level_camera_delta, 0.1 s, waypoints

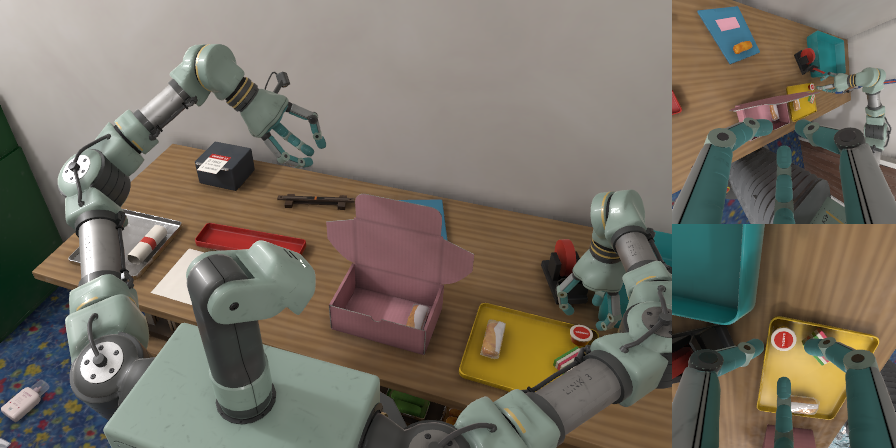R 437 926 827, 0 100 0, -66 0 -75, 54, tips 0 -35 147, 30 17 146, -31 18 147. L -83 651 1006, 69 72 -7, 72 -69 6, 30, tips 0 23 147, 20 -12 147, -20 -11 146. Base. Camera 1017, -3 64 77, 100 5 0

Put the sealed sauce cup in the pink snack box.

R500500500500500500501t500499500i500500500m499501500 L500500500500500501499t500501500i500500499m500500500 B500499500
